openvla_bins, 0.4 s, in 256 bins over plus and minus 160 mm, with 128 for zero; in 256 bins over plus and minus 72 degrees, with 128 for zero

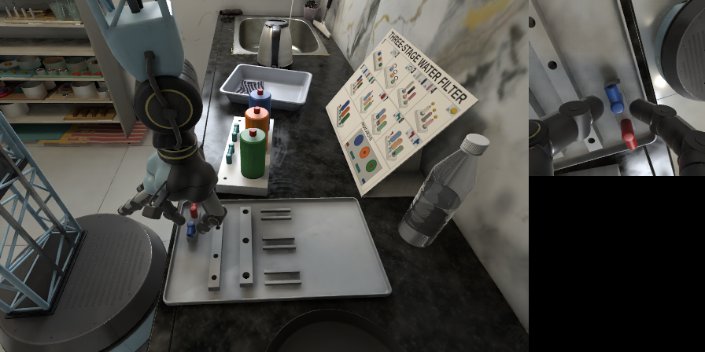R -146 89 566, -8 71 70, -95 -27 17, 25, tips 0 -26 175, 30 124 157, 0 23 178, -30 125 157. Base. Camera 516, 3 -72 -69

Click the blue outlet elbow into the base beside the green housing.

128 130 130 128 128 128 38 128 130 128 128 128 128 128 125 128 128 128 128 128 128 128
